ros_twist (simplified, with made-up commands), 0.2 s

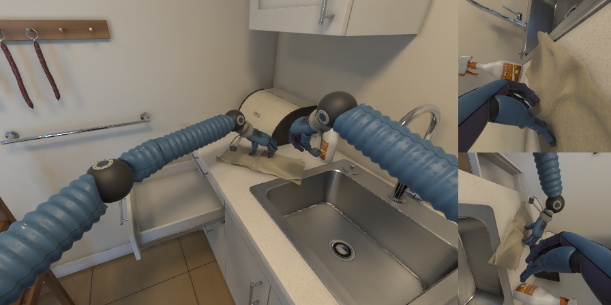R 933 -182 1088, 47 -24 -85, 46 89 0, 18, tips 15 25 144, 23 58 142, 6 59 142, -11 59 138. L 1109 12 926, 46 4 -89, -19 98 -5, 70, tips 14 1 142, 23 -83 142, 6 -84 142, -11 -84 137. Camera 241 -167 1457, 80 31 -51, 36 -93 0

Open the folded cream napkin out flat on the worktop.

right_twist: {linear: {x: 0.000, y: 0.000, z: 0.000}, angular: {x: 0.00, y: 0.00, z: 0.00}}
right_gripper: {position: 0.018}
right_thumb: {thumb_x: 0.000, thumb_y: 0.000, thumb_z: 0.000}
right_index: {index_x: 0.000, index_y: 0.000, index_z: 0.000}
right_middle: {middle_x: 0.000, middle_y: 0.000, middle_z: 0.000}
right_ring: {ring_x: 0.000, ring_y: 0.000, ring_z: 0.000}
left_twist: {linear: {x: -0.001, y: 0.000, z: -0.001}, angular: {x: -0.04, y: 0.00, z: 0.00}}
left_gripper: {position: 0.070}
left_thumb: {thumb_x: 0.000, thumb_y: -0.005, thumb_z: 0.000}
left_index: {index_x: 0.002, index_y: -0.008, index_z: -0.001}
left_middle: {middle_x: 0.000, middle_y: -0.007, middle_z: 0.000}
left_ring: {ring_x: 0.001, ring_y: -0.006, ring_z: 0.000}
